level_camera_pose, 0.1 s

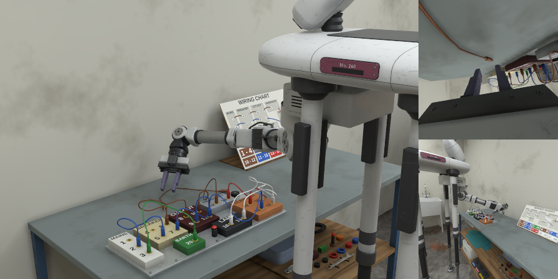R -162 715 1713, -22 64 -74, 96 1 -27, 31. Base. Camera 772, -1 30 95, 100 2 0
R460679678478564426596501473031 B500500500

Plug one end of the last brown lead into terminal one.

R460679678479564426596501473031
